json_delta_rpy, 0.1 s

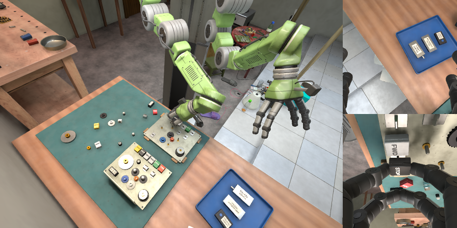R 443 114 906, -16 -52 -84, 96 -30 1, 19, tips 18 -17 146, 18 18 146, -18 5 141, -18 -5 141. L 509 469 1120, 53 36 -77, 56 -83 0, 126, tips 18 74 147, 18 -74 147, -18 -74 147, -18 74 147. Base. Camera 886 219 1518, -58 -16 -80, -35 93 8

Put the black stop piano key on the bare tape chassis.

{"right": {"position": {"x": -1.4, "y": 0.4, "z": 0.0}, "rotation": {"roll": 0.4, "pitch": 0.5, "yaw": 0.5}, "grip": 0.04}}
